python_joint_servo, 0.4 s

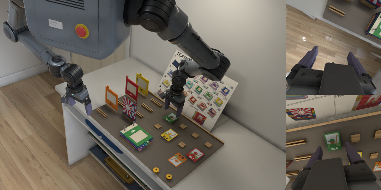R joints 33 43 -71 76 -55 -31 132, 387 -295 67, 0 0 -100, -43 -90 0, 72. L joints 24 38 -114 124 12 -82 85, 93 84 165, 17 -3 -99, -22 -98 0, 94. Torso joints 718. Base. Camera -803 -502 1053, 76 24 -60, 36 -93 8
right.servo_j([0.570, 0.745, -1.237, 1.332, -0.953, -0.540, 2.296])
right.gripper.move(0.072)
left.servo_j([0.416, 0.662, -1.986, 2.166, 0.202, -1.432, 1.476])
left.gripper.move(0.094)
torso.move(0.718)
base.move(0.000, 0.000, 0.000)

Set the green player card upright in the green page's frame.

right.servo_j([0.558, 0.708, -1.249, 1.257, -0.903, -0.525, 2.247])
